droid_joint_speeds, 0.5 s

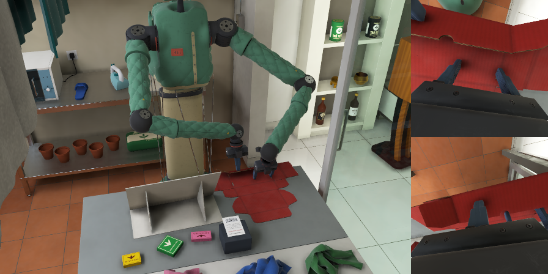R joints 67 8 -108 99 48 -76 100, 587 199 815, 25 2 -97, -4 100 1, 0. L joints 51 50 -79 94 76 -85 44, 660 315 797, -31 0 -95, -1 100 0, 79. Torso joints 845. Base. Camera 2221 -292 2138, -82 16 -55, 20 98 -2

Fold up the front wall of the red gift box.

[0.00, 0.00, 0.00, -0.02, 0.00, 0.02, -0.04, 1.00, 0.00, 0.00, 0.00, 0.00, 0.00, 0.00, 0.00, 0.27, 0.000, 0.000, 0.000, 0.000]
